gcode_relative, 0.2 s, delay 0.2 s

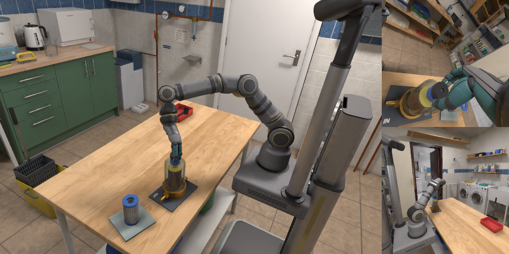R 355 359 1013, 0 0 -100, -74 68 0, 42, tips 13 11 105, 18 66 106, 3 66 105. Base. Camera -34 975 1558, 41 -76 -50, -86 -50 6

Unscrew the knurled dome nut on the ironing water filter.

G91 G1 X0.0 Y0.4 Z0.3 A0.1 B-0.1 C-21.9 S45.8
